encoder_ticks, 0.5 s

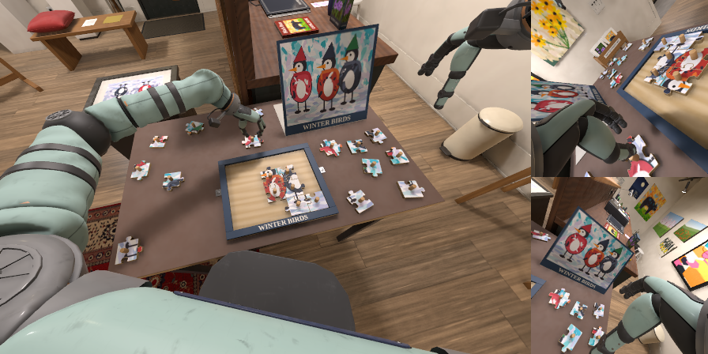R joints 93 80 -55 118 -134 102 -152, 503 -247 315, 0 0 -100, 100 0 0, 81, tips 13 -10 103, 18 89 104, 3 90 105. L joints 69 55 -62 85 118 -62 -21, 558 133 74, 0 1 -100, -30 95 1, 26, tips 13 -20 105, 20 -59 106, 6 -59 105. Torso joints 220. Camera 145 -7 528, 48 13 -87, 18 -98 -4
3101,2958,1419,3386,523,3211,322,81,13,-10,103,18,89,104,3,90,105,2832,2673,1343,3016,3387,1341,1804,26,13,-20,105,20,-59,106,6,-59,105,220

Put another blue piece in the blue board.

3102,2958,1420,3387,523,3212,323,81,13,-10,103,18,89,104,3,90,105,2843,2604,1379,2839,3530,1188,1596,27,13,-20,105,20,-59,106,6,-59,105,220
